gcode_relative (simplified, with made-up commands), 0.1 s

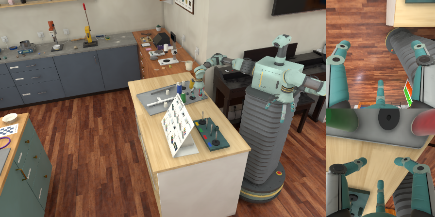R 220 -550 101, 0 0 -100, -75 67 0, 73, tips 0 -44 146, 38 22 146, -39 23 147. L 404 203 377, 0 0 -100, 0 -100 0, 142, tips 0 82 147, 71 -41 147, -71 -41 147. Base. Camera 1655 566 1232, -55 -61 -57, -72 69 -5

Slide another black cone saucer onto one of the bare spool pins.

T1 G91 G1 X-0.4 Y0.1 Z0.2 A0.0 B0.0 C0.0 S73.1
T2 G91 G1 X-0.4 Y0.0 Z0.1
M100 (base) -8.7 -18.3 0.4
